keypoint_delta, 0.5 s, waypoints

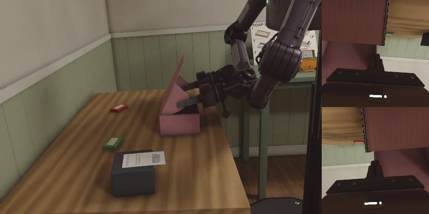R 60 362 1295, -97 23 4, -4 1 -100, 2. L 48 363 1098, -97 23 8, -8 -1 -100, 2. Base. Camera 483, -2 32 95, 100 7 0

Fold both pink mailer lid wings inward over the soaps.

R500501500500500495500499504 L501500501498500479501500519 B500500500
